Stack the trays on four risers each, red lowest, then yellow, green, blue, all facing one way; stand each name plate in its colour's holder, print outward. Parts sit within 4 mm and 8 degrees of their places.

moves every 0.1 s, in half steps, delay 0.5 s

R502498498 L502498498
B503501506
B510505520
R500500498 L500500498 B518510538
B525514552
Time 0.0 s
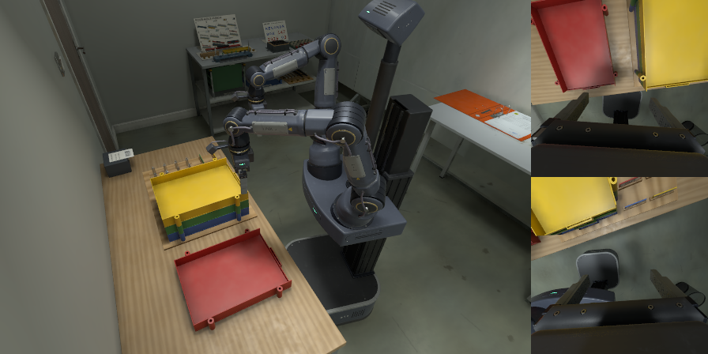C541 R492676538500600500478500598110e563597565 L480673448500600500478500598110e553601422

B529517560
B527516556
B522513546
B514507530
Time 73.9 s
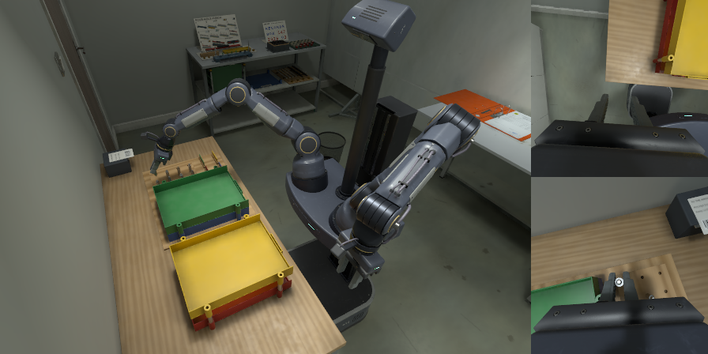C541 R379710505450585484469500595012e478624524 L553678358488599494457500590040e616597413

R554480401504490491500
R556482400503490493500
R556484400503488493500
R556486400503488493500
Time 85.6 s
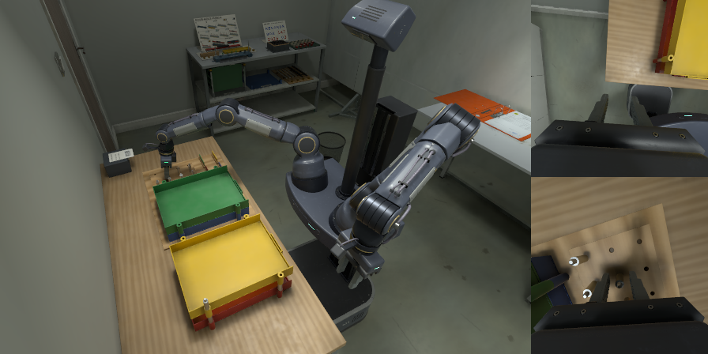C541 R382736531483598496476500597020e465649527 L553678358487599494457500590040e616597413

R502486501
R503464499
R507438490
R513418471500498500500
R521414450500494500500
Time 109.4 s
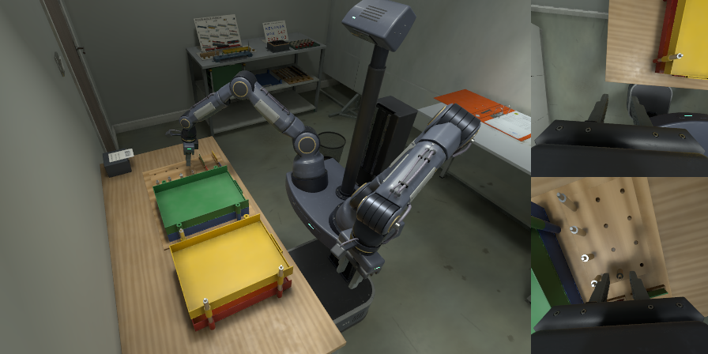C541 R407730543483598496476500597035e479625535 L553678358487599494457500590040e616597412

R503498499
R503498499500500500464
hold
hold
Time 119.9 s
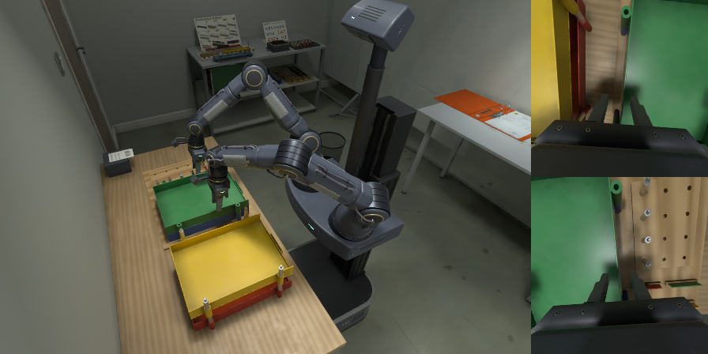C541 R423718516487599494456500590039e492610527 L452716458488599494456501590040e518629420

hold
R503496497
R504496495 L503496499
hold
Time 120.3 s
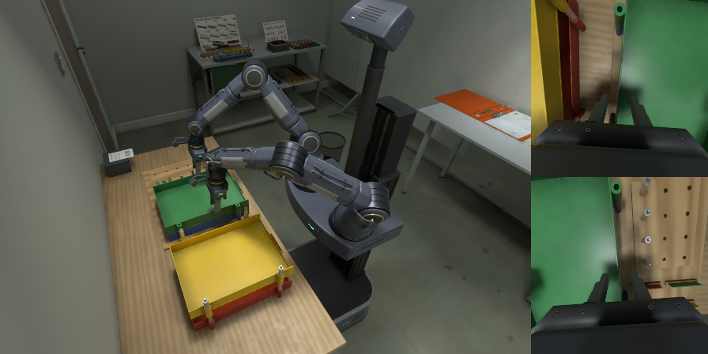C541 R423718516487599494456500590039e492610527 L451718459488599494457500590040e518629421

hold
hold
R488510492 L491510491
R474520486 L476522485
R463530479 L465532480
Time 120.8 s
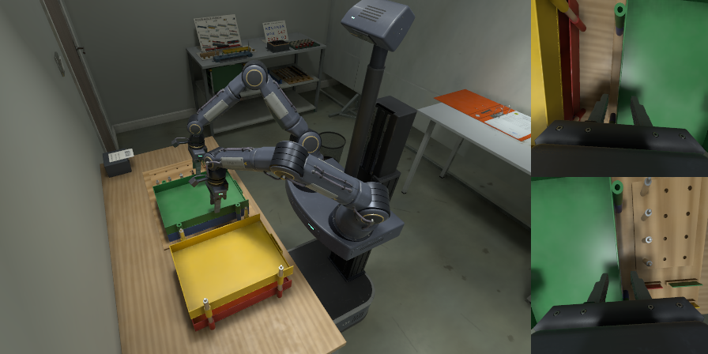C541 R424717516487599494457500590039e492610526 L451717459487599494457500590040e518629421

R463532479 L465532480
R470534484 L473534483
R481530489 L480532486
R492518494 L490518493
R499506497
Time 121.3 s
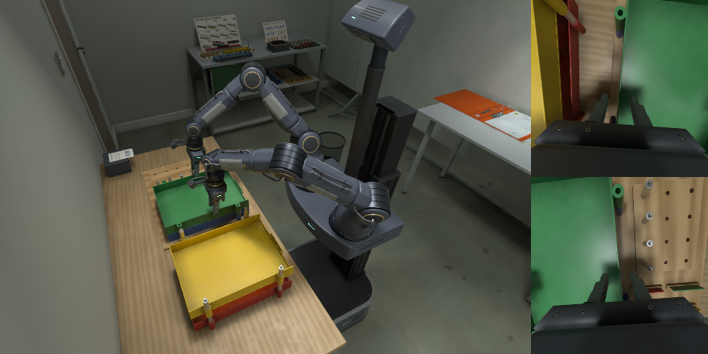C541 R420721514488599494456500590039e487614524 L448721457488599494457500590040e515634421

hold
hold
R503496499500500500460 L503500499500500500460
hold
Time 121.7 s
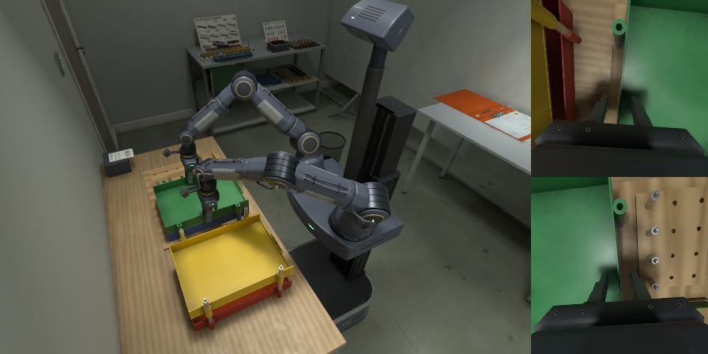C541 R414728511488599494456500590039e481620522 L442728454488599494457500590040e512640421

hold
hold
hold
hold
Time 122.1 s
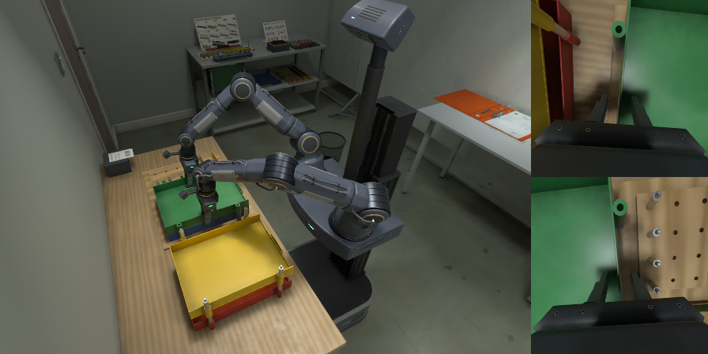C541 R414728511488599494457500590039e481620522 L442728454487599494457500590040e512640421

hold
hold
hold
hold
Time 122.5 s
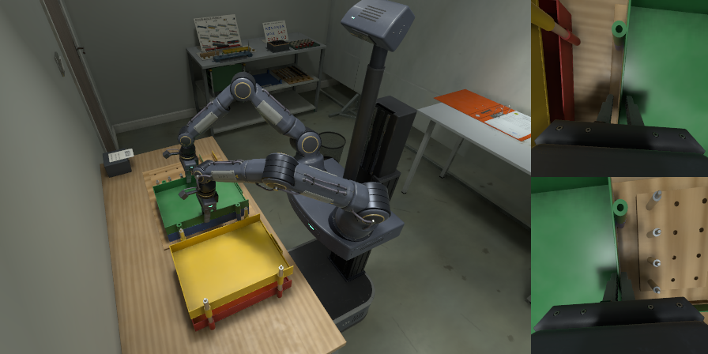C541 R414728511488599494456500590003e481620522 L442728454488599494457500590007e512640421

R502496501 L503494499
R503480499 L503478499
R503458499 L503458497
R505428494 L507430494
R510408487 L510410487e521464483
R518398475 L518402475e528456473
R526400463 L526400463e535450467
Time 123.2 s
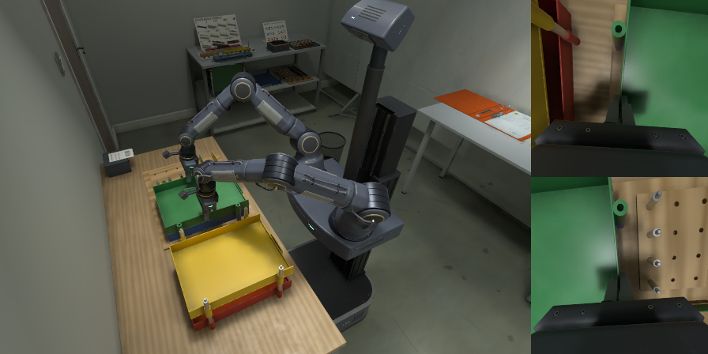C541 R414728511488599494456500590003e482619522 L442728454488599494457500590003e512639421

R535406448 L537404449e545446459
R543418440 L544418441
R549430430 L550430428
R553440423 L554440421500500500500
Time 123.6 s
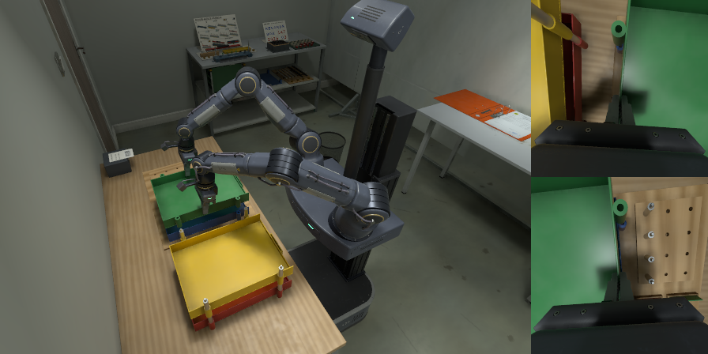C541 R415713509487599494456500590003e490612522 L443713452488599494457500590003e517631418

R559454415 L559452415
R560464413 L560464413
R560474411 L560474411
R561484409 L563482410
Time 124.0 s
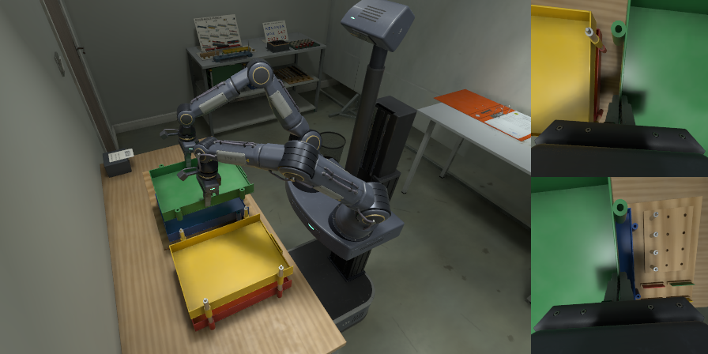C541 R422694498487599494456500590003e500604521 L450694441487599494456500590003e528619408

R565492406 L565490406e569480450
R565500406 L565496406
R562508407 L562504407
R560514411 L562512412
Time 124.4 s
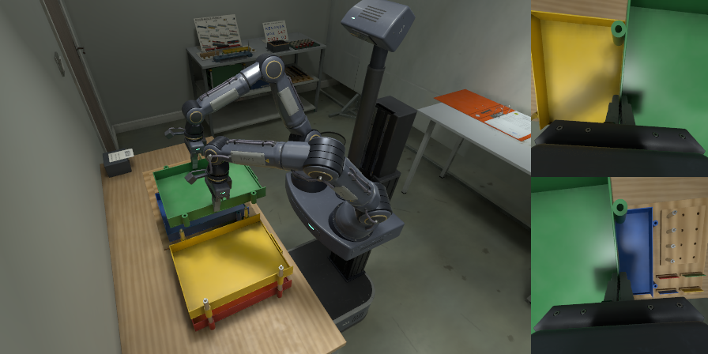C541 R434685480487599494457500590003e507600518 L462685424487599494457500590003e543610397

R559524415 L559522415
R552530425 L552528425
R538536445 L539532443
R523534469 L526530468
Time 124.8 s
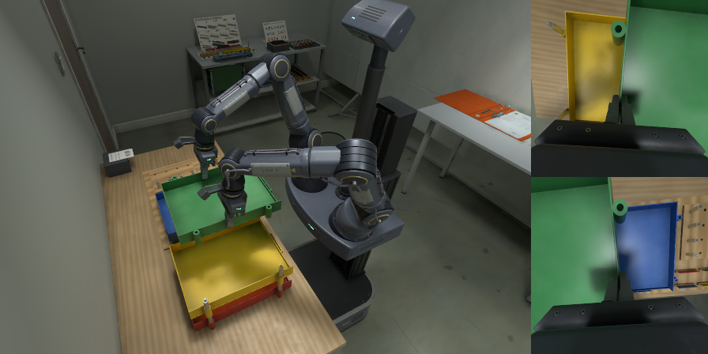C541 R447684461487599494457500590003e510599512 L475684404487599494457500590003e558606388

R510522487 L512518488
hold
hold
hold
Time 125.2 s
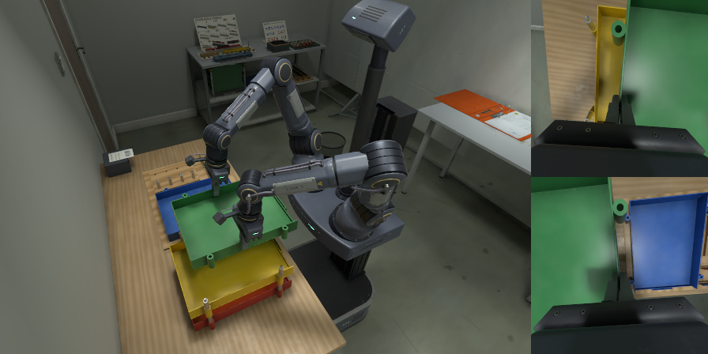C541 R459689443488599494457500590003e510600503 L487690387487599494457499590003e569605384

hold
hold
R500500504 L500498504
hold
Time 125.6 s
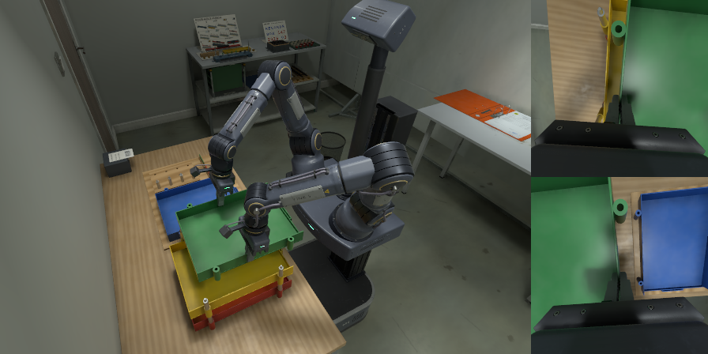C541 R461693440488599494456500590003e509600501 L489693384487599494456500590003e569605384

hold
hold
R492498483 L494498484
R483500466 L485498467
R477500450 L477500450
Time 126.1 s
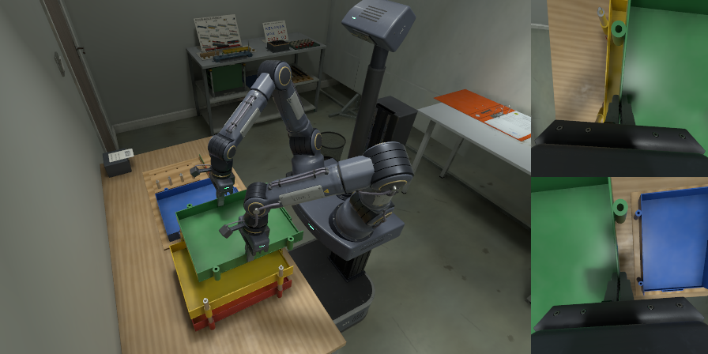C541 R460693441488599494456500590003e509600501 L488693384487599493456500590003e568605384

R476500447501502503500 L474500446
R478504452 L478502452
R483508466 L483506466
R490506482 L490506482
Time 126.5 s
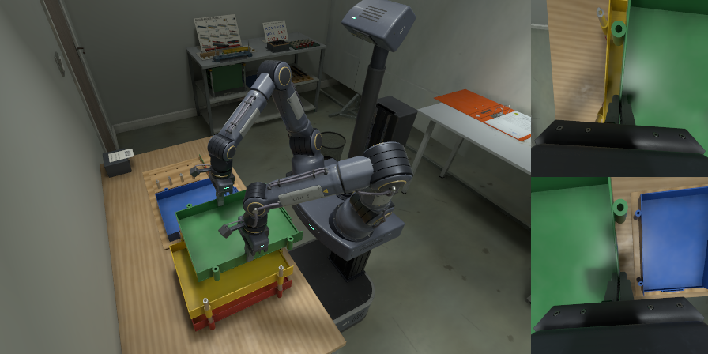C541 R459693439488599494456500590003e508602498 L487693382487599493456500590003e567606383

R498504495 L498502495503500499500
L504498502
hold
hold
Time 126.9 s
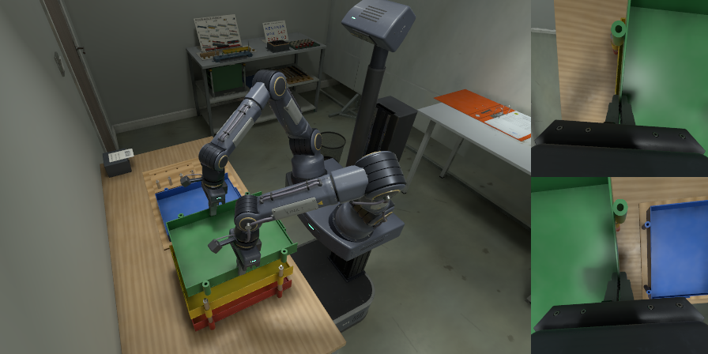C541 R454695428488599494457500590003e504606490 L482695371487599494457500590003e563610379

hold
R500500504 L500498504
hold
R498502504 L500500504
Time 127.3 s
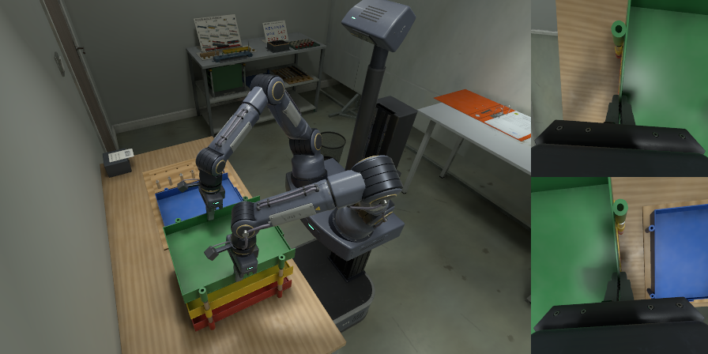C541 R454696426488599494457500590003e504607488 L481696370487599494457500590003e562610379

R499502502 L503500503
R501504503 L503500503
R501502503 L503500503
R501502503 L503500503
Re504500491
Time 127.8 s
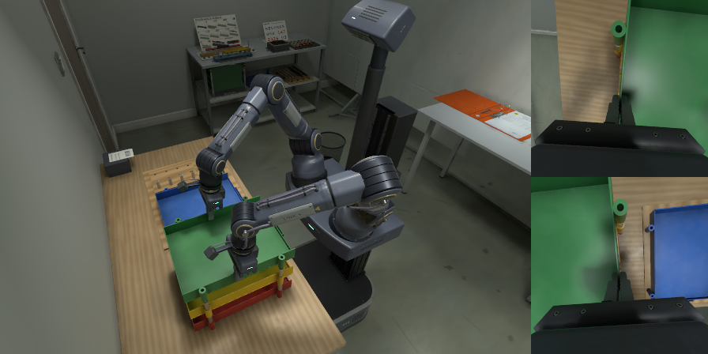C541 R453696427488599494457500590003e503607488 L481696370487599494457500590003e562610379

hold
hold
L501496503
L501498503
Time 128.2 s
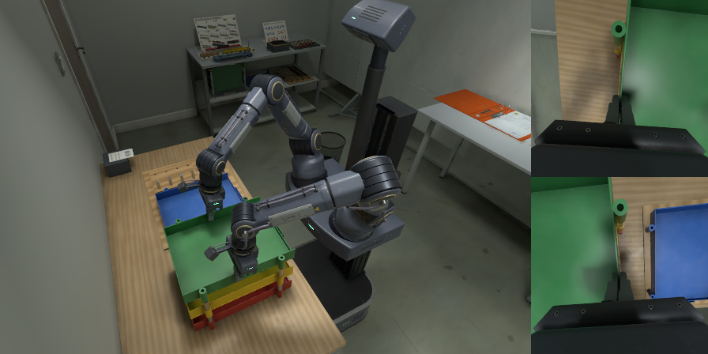C541 R453697427488599494457500590003e503607488 L481697370487599494457500590003e562611379

R501502503 L501500503
R501504503 L504502502
R501506503 L504502502
R499504502 L501502503
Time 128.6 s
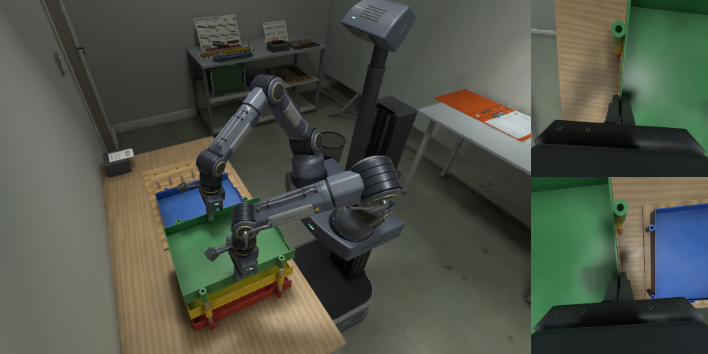C541 R453697427488599494457500590003e504607488 L481697370487599494457500590003e562610379

R499504502 L501502503
hold
L502498501500500500500
hold
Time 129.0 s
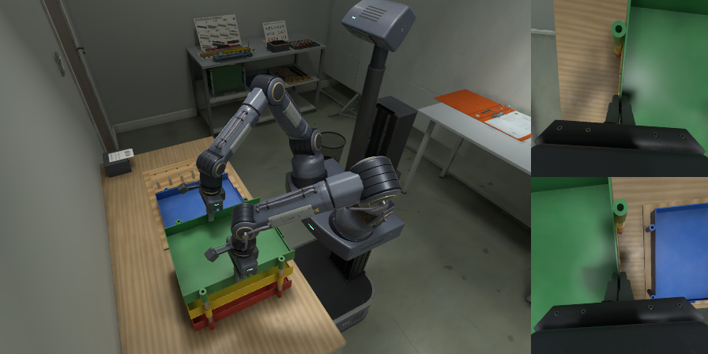C541 R453698427488599494457500590003e503607487 L481698370487599494457500590003e562611379

hold
R501498503500500500500
hold
hold
hold
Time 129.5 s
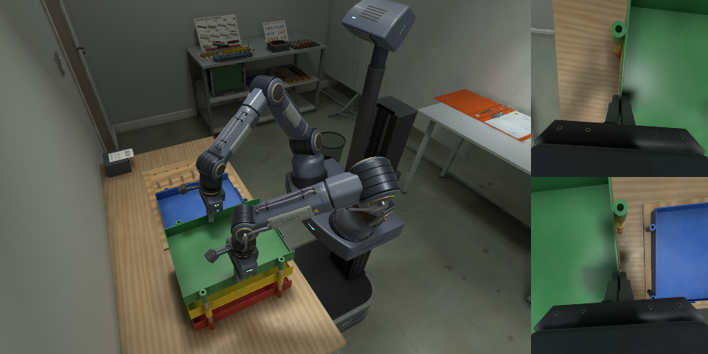C541 R453699427488599494457500590003e503608487 L481699370487599494457500590003e561611378

hold
hold
hold
hold
R501496503500500500533 L502498501500500500537
R501498503 L502500501
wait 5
R502484501499500502500 L501482503
R502460501 L501458503
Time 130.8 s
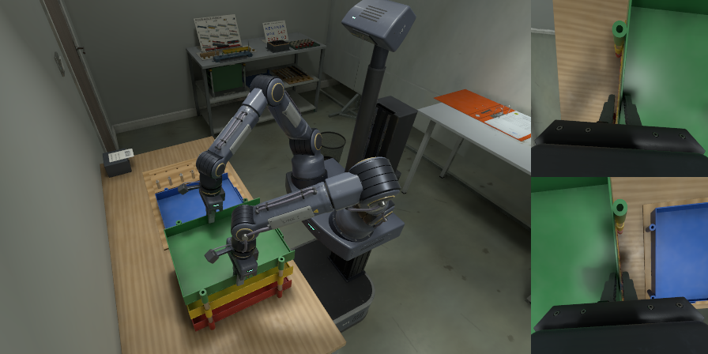C541 R453699427488599494457500590025e503608487 L481699370487599494457500590031e561611378

R498442505499500502500 L505442502
R492440512499500502500 L512444503
R472452533498502505500 L532450497
R449474558498504510500 L563458492
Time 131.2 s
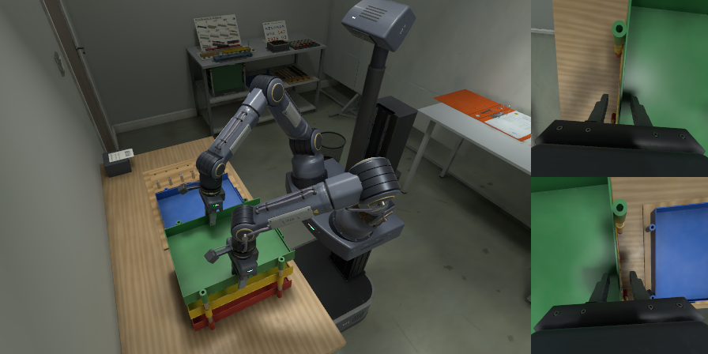C541 R453699427488599494457500590036e504607488 L481699370488599494457500590040e561611378

R435494576496506514500 L590464486
R428506581493506515500 L601470485
R426514585493506515500 L606474485
R427518583496504514500 L604478484
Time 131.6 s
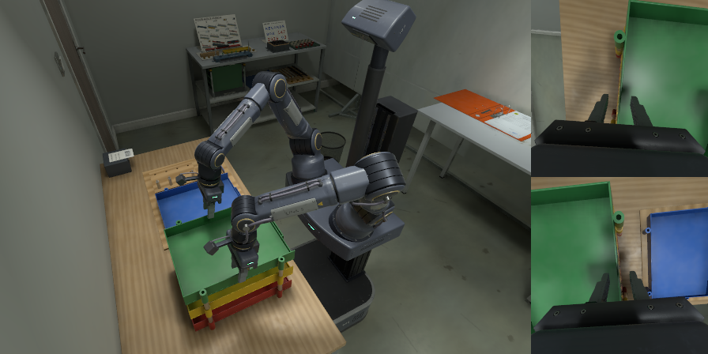C541 R452687428486599493457500590036e506604492 L483688370487599494457500590040e567607381

R425522582496504514500 L607480483
R427526583496506514500 L607482483
R428526581495506515500 L606486485
R428526579495506515500 L607488483
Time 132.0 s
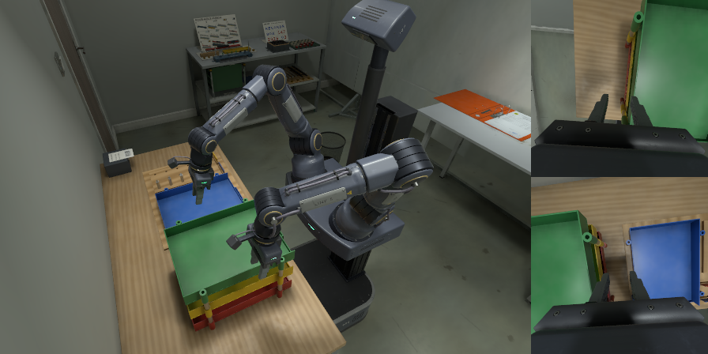C541 R437687444477597491461499592036e504603501 L501681367487599494457500590040e585601387

R428530579495506515500 L609492484
R431532578494506513500 L606496485
R430534580494506513500 L594504486
R431534578495504515500 L571512489
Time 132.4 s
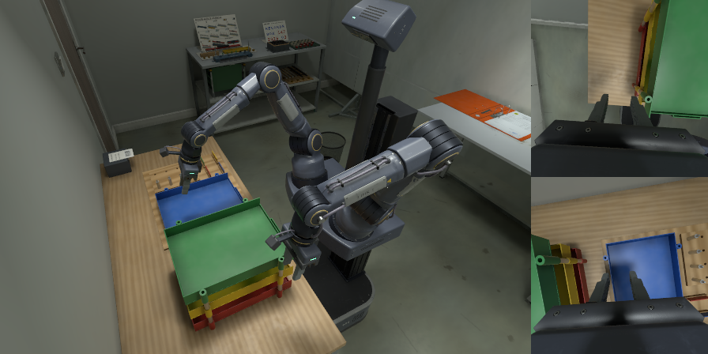C541 R421692461467594489464499593036e500605508 L523677363487599494457500590040e601597400

R429538578495504515500 L543514493
R433538575496506514500 L517506497498498499500
R433542575496506514500
R435544576496504514500
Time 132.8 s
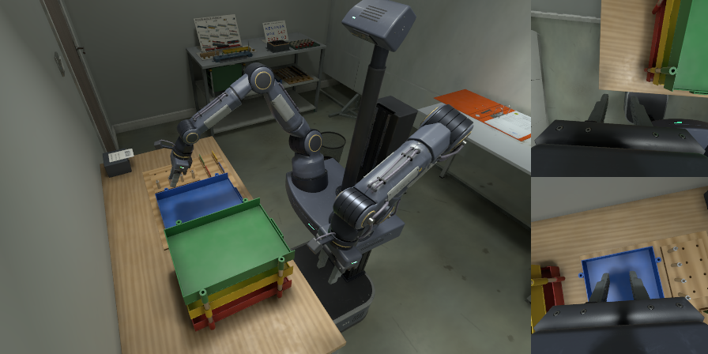C541 R406699477458590487468499595036e493609513 L546676359487599494457500590040e611596413

R437548575494504513500
R439554571494504513500
R449556558495504511500
R467552538498504508500
